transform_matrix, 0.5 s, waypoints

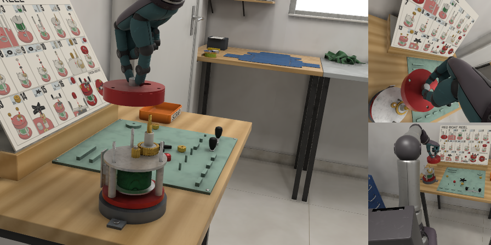R 604 -126 203, -4 -3 -100, 57 -82 0, 5, tips 15 32 124, 16 59 125, 6 45 63, -11 42 56, -22 42 51. Base. Camera 588 554 339, -10 -95 -29, -99 8 8
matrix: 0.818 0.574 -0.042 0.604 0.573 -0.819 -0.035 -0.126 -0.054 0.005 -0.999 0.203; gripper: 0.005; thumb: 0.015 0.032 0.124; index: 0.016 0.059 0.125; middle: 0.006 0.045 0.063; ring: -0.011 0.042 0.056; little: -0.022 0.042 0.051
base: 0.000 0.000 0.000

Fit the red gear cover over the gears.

matrix: 0.817 0.574 -0.047 0.596 0.574 -0.819 -0.031 -0.073 -0.056 -0.001 -0.998 0.196; gripper: 0.000; thumb: 0.016 0.046 0.119; index: 0.018 0.045 0.120; ring: -0.010 0.042 0.056; little: -0.021 0.041 0.051
